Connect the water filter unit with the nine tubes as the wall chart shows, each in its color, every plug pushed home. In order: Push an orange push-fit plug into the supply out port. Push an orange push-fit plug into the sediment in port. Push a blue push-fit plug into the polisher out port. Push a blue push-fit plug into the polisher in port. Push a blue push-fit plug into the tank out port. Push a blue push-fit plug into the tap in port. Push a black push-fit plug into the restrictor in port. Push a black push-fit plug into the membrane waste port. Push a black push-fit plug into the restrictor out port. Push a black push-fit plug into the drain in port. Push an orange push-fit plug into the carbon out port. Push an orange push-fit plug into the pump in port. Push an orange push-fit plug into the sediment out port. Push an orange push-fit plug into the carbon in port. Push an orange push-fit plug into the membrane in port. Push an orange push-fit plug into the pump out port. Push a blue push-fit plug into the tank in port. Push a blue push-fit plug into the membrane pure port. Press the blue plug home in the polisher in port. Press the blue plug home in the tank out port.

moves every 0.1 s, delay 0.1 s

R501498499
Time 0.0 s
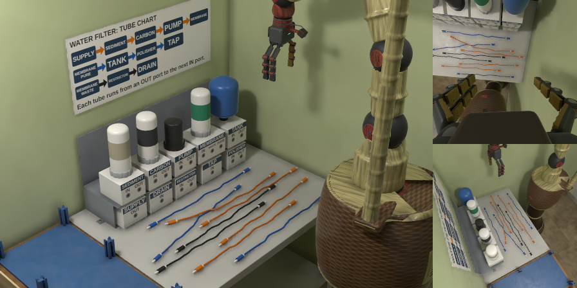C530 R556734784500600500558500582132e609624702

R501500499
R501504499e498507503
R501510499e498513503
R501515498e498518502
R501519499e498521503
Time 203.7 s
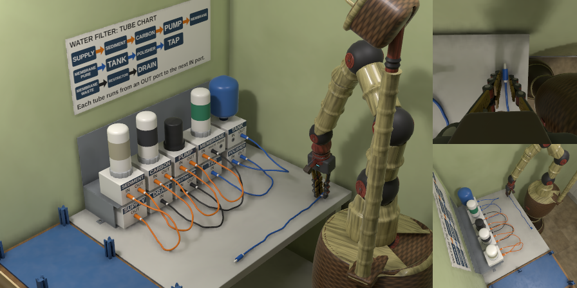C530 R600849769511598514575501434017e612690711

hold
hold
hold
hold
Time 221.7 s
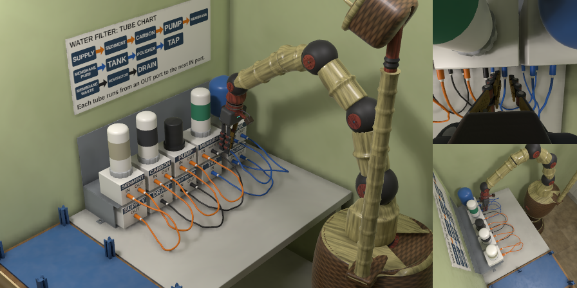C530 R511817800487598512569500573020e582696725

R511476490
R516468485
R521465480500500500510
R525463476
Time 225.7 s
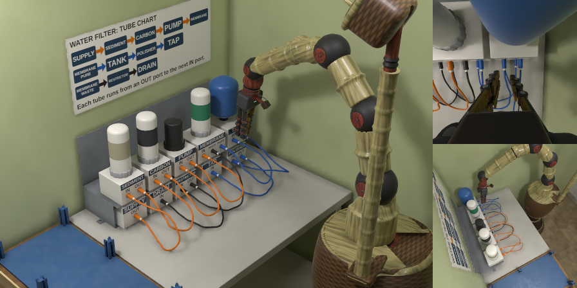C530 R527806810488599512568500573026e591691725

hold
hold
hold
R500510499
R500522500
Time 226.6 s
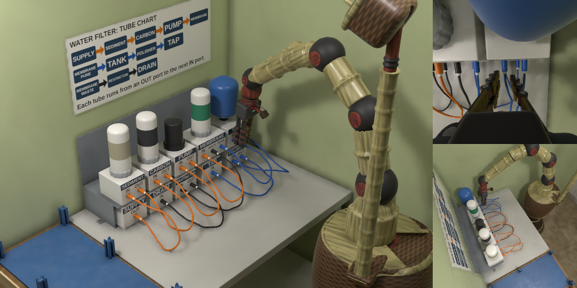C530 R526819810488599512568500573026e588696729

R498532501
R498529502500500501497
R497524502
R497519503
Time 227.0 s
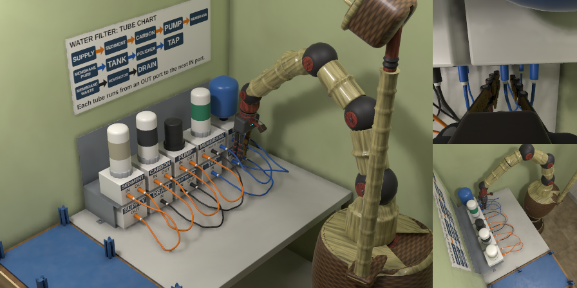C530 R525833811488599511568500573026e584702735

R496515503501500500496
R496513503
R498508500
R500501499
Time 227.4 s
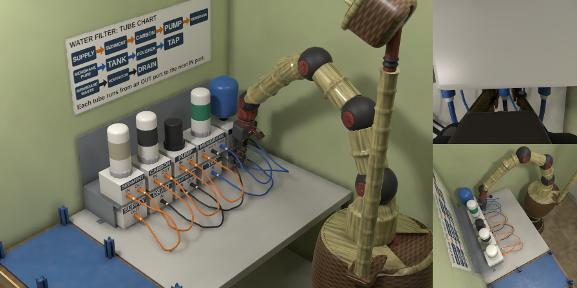C530 R523841813487598512568500573022e581707738

hold
R501497499500500500478
hold
hold
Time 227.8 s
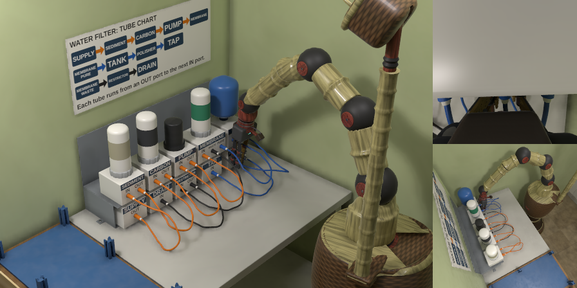C530 R523842813487598512568500573018e580707738

hold
hold
hold
hold
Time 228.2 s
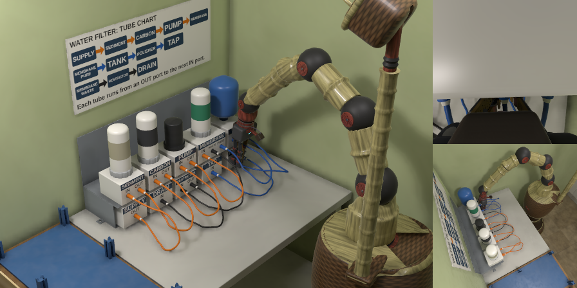C530 R523842813488599512568500573013e580708739

hold
hold
hold
R496497503501500502500
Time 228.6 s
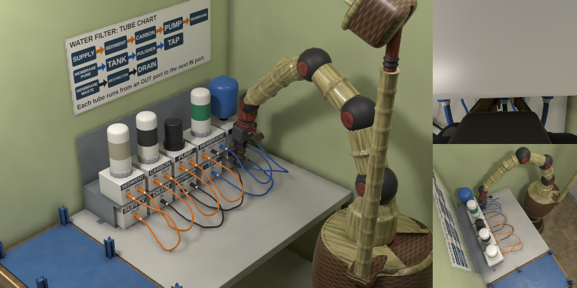C530 R523842813488599512568500573012e580708739

R492496507502500503500
R488495510504500504500
R486494513505500504500
R485494514
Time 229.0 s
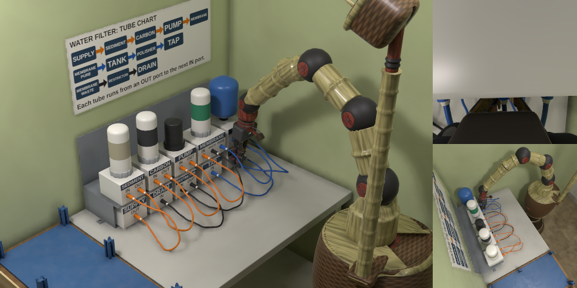C530 R523842813487598512568501573012e580708739

R486494513
R491496508503500503500
R496497503502500502500
R500498499501500501500
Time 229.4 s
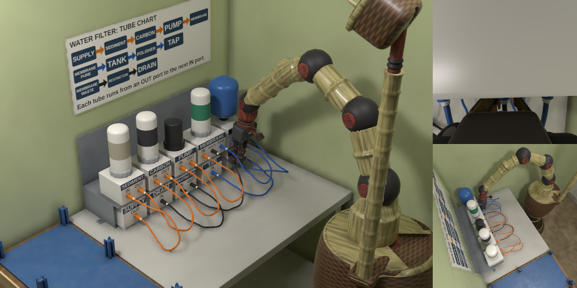C530 R523842813487598512568500573012e580709740

R503499496500500500500
hold
hold
R503499496500500500514
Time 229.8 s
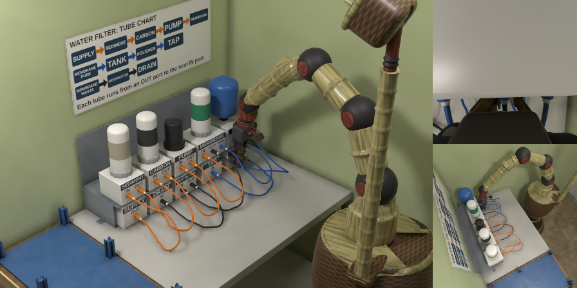C530 R523842813487598512568500573012e580707739

hold
Re495501506
hold
R503499496
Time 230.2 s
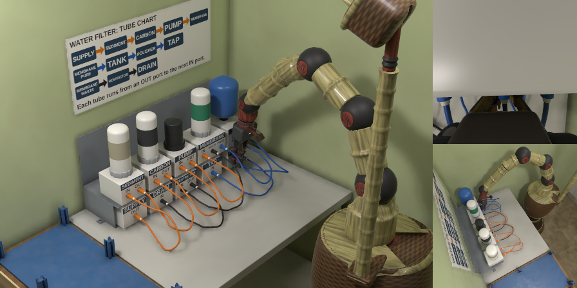C530 R523842813487598512568500573012e581707738

hold
hold
hold
R500498499
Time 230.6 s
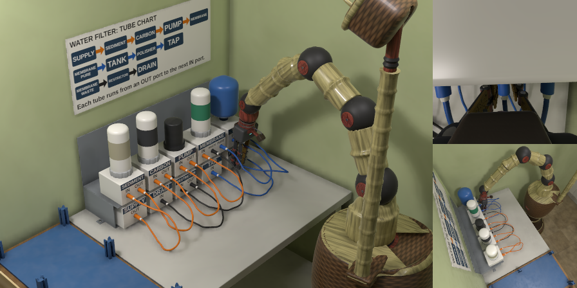C530 R524842813487598512568500573026e581707738

R502489497
R505480495
R506472494
R506468494
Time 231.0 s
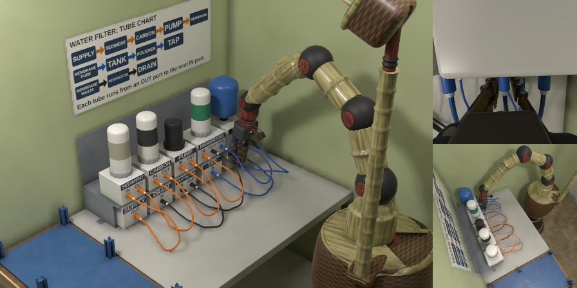C530 R524839812487598512568500573026e582704737

R503464496
R501462498
R500460499
R500458500
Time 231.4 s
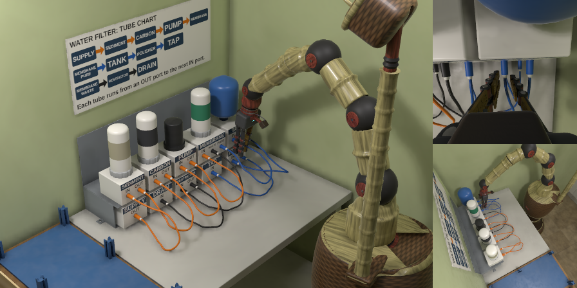C530 R526824810487598512568500573026e586697731

R502459500
R504462502
R511474511
R518489520
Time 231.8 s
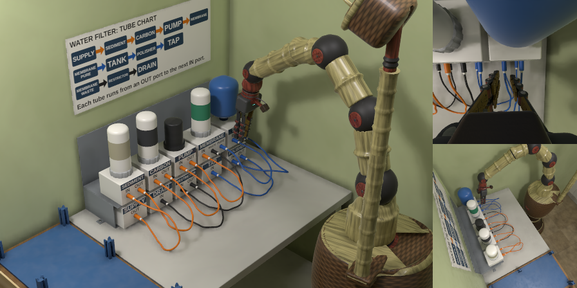C530 R526808811487598512568500573026e590691726

R519499522
R516501518
R509500509
hold
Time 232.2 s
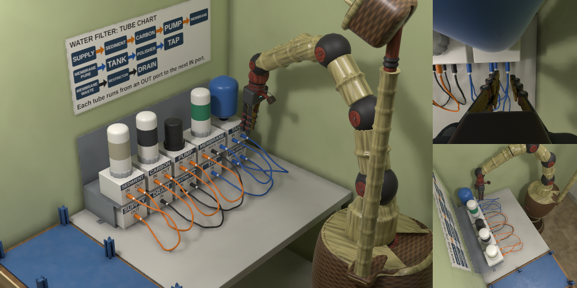C530 R533806820487598512568500573026e593692730

hold
hold
hold
hold
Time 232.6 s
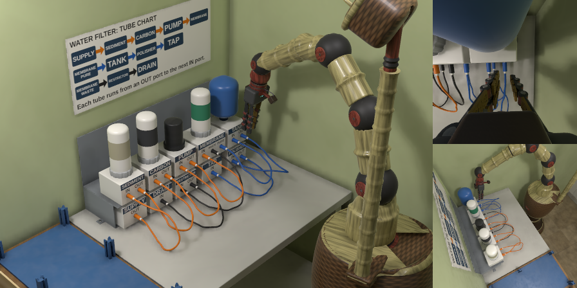C530 R534806820487598512568500573026e593693730

hold
R501498498
hold
hold
hold
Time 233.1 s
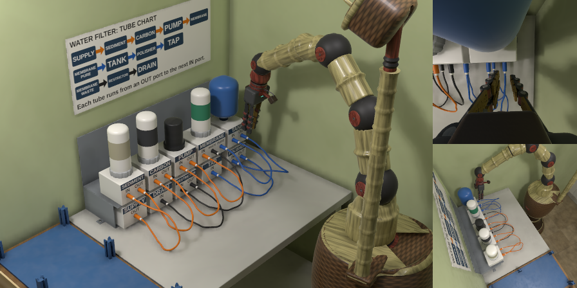C530 R534806820487598512568500573026e593693730

R498506500
R496514502500500500497
R495519503500500500497
R495518503500500500500
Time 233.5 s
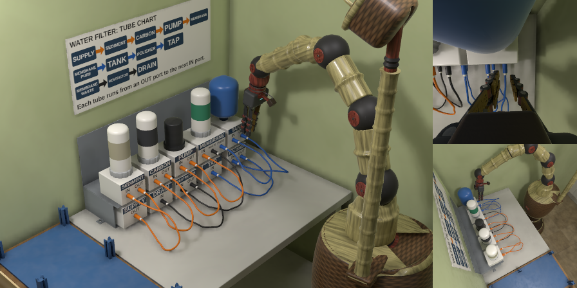C530 R533810821487599512568500573026e592694732

R497516502
R498512501500500500496
hold
R500500498
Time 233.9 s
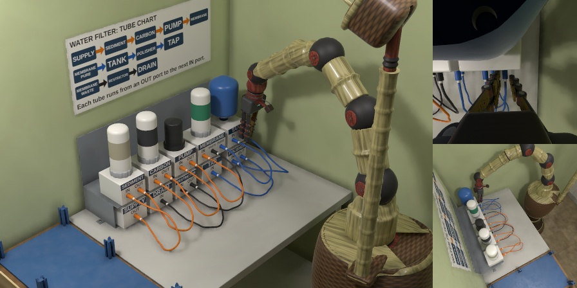C530 R531817822488599511568500573022e589698736

hold
R501499498501500500478
hold
R500498499
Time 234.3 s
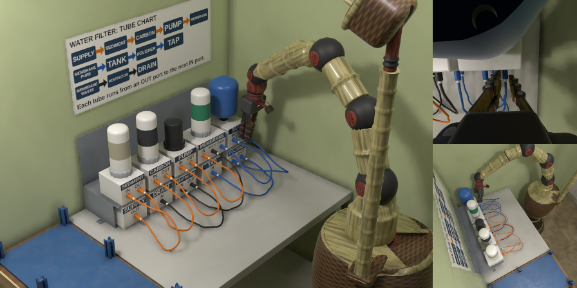C530 R531817822488599512568500573016e589698735

hold
hold
hold
hold
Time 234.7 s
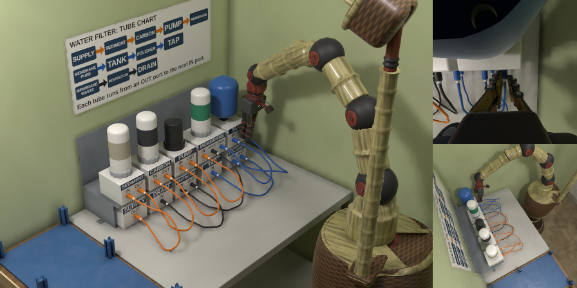C530 R532817822488599512568500573012e589698735

hold
hold
hold
R496497503501500502500
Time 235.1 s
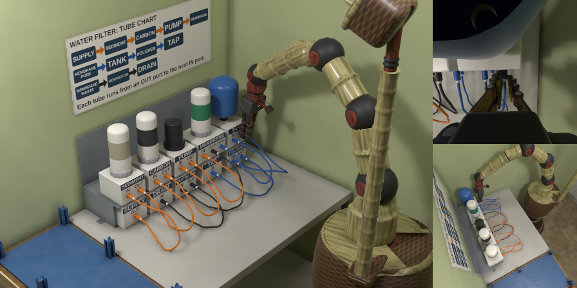C530 R532817822488599512568500573012e589698735

R492496506502500503500
R488496510504500504500
R485495513505500505500
R485495513
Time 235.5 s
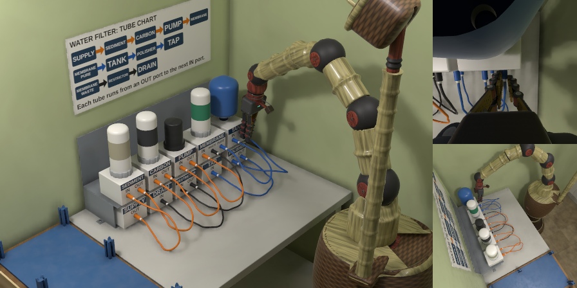C530 R531817822487598512568500573012e588699737

hold
R490496508503500503500
R495497503502500501500
R499497499501500500500
